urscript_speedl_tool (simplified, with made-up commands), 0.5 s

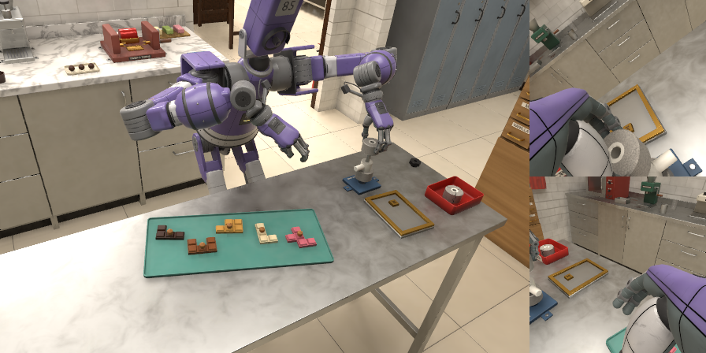R 126 630 1015, 31 88 36, 76 0 -65, 70, tips 15 4 124, 24 89 126, 7 89 125, -10 40 66. L 397 670 1147, 0 100 0, -50 0 87, 49, tips 15 -14 124, 24 -79 125, 6 -78 125, -10 -42 56. Base. Camera 833, 4 58 81, 100 -8 0

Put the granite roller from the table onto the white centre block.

right: speedl(in_tool([0.000, 0.000, 0.000, 0.00, 0.00, 0.00]), a=5)
right: rq_move(69)
right: set_thumb([0.000, 0.000, 0.000])
right: set_index([0.000, 0.000, 0.000])
right: set_middle([0.000, 0.000, 0.000])
right: set_ring([0.000, 0.000, 0.000])
left: speedl(in_tool([0.000, -0.001, 0.071, 0.01, 0.01, 0.00]), a=5)
left: rq_move(163)
left: set_thumb([0.000, 0.000, 0.000])
left: set_index([0.000, 0.000, 0.000])
left: set_middle([0.000, 0.000, 0.000])
left: set_ring([0.000, 0.000, 0.000])
set_base([0.000, 0.000, 0.000])
